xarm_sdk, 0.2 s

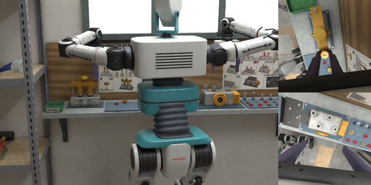R 311 -401 221, 0 0 -100, 0 -100 0, 128. L 527 296 163, 0 0 -100, 99 -17 0, 27. Base. Camera -1679 457 631, 95 -18 -25, -19 -98 -1
right.set_servo_cartesian([311.2, -401.5, 221.0, 180.0, 0.0, 0.0])
right.set_gripper_position(850)
left.set_servo_cartesian([527.0, 296.2, 163.5, -179.8, 0.2, 80.1])
left.set_gripper_position(180)
base.move(0.0, 0.0, 0.0)

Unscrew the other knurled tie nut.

right.set_servo_cartesian([311.3, -401.5, 221.0, 180.0, 0.0, 0.0])
left.set_servo_cartesian([527.0, 296.3, 163.3, -179.8, 0.2, 107.1])
left.set_gripper_position(141)
base.move(-0.1, 0.0, 0.0)
